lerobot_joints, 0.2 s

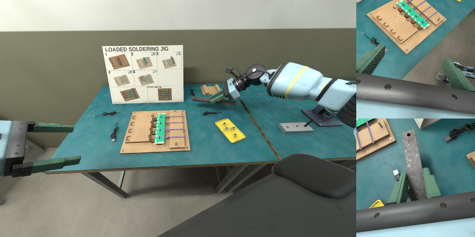R joints 117 68 -93 80 -51 53 -61, 613 -398 69, 40 59 -70, 83 -56 0, 29. L joints 75 46 -21 122 -87 83 -19, 479 164 179, 21 -74 -64, -96 -27 0, 110. Torso joints 327. Base. Head -23 46. Camera 214 -31 448, 64 -27 -72, -38 -92 0
{"right_j1.pos": 116.6, "right_j2.pos": 68.5, "right_j3.pos": -93.2, "right_j4.pos": 79.5, "right_j5.pos": -51.2, "right_j6.pos": 52.8, "right_j7.pos": -61.3, "right_grip.pos": 26, "left_j1.pos": 74.8, "left_j2.pos": 46.1, "left_j3.pos": -21.0, "left_j4.pos": 121.6, "left_j5.pos": -87.3, "left_j6.pos": 82.8, "left_j7.pos": -18.7, "left_grip.pos": 100, "t1.pos": 326.8, "forward.pos": 0.0, "left.pos": 0.0, "turn_left.pos": 0.0, "pan.pos": -22.6, "tilt.pos": 46.0}

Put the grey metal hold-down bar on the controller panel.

{"right_j1.pos": 120.2, "right_j2.pos": 73.8, "right_j3.pos": -95.6, "right_j4.pos": 91.5, "right_j5.pos": -60.6, "right_j6.pos": 45.1, "right_j7.pos": -44.2, "right_grip.pos": 1, "left_j1.pos": 74.7, "left_j2.pos": 46.2, "left_j3.pos": -20.9, "left_j4.pos": 121.6, "left_j5.pos": -87.3, "left_j6.pos": 82.8, "left_j7.pos": -18.6, "left_grip.pos": 100, "t1.pos": 326.9, "forward.pos": 0.0, "left.pos": 0.1, "turn_left.pos": 0.0, "pan.pos": -22.6, "tilt.pos": 46.0}
